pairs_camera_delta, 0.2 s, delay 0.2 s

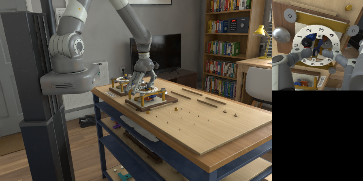R 54 -14 1224, 6 95 30, -76 24 -60, 23, tips 0 -25 158, 30 115 165, 0 21 160, -30 114 166. Base. Camera 461, -5 -95 -30

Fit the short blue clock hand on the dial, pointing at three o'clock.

position x=+0 y=-12 z=-4 rotation rx=+0.1 ry=+2.9 rz=+0.9 grip=-1 thumb thumb_x=+0 thumb_y=+1 thumb_z=+0 index index_x=+0 index_y=+9 index_z=-7 middle middle_x=+0 middle_y=+0 middle_z=+0 ring ring_x=+0 ring_y=+10 ring_z=-9 | base forward=+0 left=+0 turn_left=+0.0
